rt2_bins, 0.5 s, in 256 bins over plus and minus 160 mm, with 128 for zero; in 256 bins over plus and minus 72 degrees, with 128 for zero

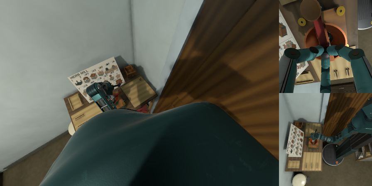R 460 -15 1021, 2 0 -100, -73 68 -1, 10, tips 0 -13 150, 10 6 149, -13 7 149. Base. Camera 78 -34 1682, 38 -25 -89, -55 -84 0

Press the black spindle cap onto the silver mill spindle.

0 129 128 139 128 128 128 217 128 128 128 128 128 128 128 128 128 128 128 128
